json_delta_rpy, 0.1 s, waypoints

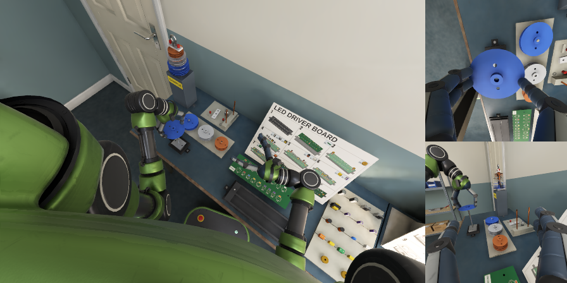R 418 -12 221, 53 85 0, 85 -53 0, 126, tips 0 -75 146, 12 74 147, -12 74 147. L 426 327 179, 0 1 -100, 86 -51 -1, 78, tips 0 47 145, 12 -48 146, -12 -48 146. Camera 92 22 848, 43 15 -89, 33 -94 0

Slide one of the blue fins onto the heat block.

{"right": {"position": {"x": 0.1, "y": -0.7, "z": 0.4}, "rotation": {"roll": 0.2, "pitch": -0.1, "yaw": -0.1}, "thumb": {"thumb_x": 0.0, "thumb_y": 0.1, "thumb_z": 0.0}, "index": {"index_x": 0.0, "index_y": -0.1, "index_z": 0.0}, "middle": {"middle_x": 0.0, "middle_y": -0.1, "middle_z": 0.0}}, "left": {"position": {"x": -0.1, "y": 1.7, "z": -7.8}, "rotation": {"roll": -0.4, "pitch": -0.2, "yaw": -0.4}, "grip": 0.50, "thumb": {"thumb_x": 0.0, "thumb_y": -8.9, "thumb_z": 0.0}, "index": {"index_x": 0.0, "index_y": 8.0, "index_z": 0.0}, "middle": {"middle_x": 0.0, "middle_y": 6.9, "middle_z": 0.0}}}
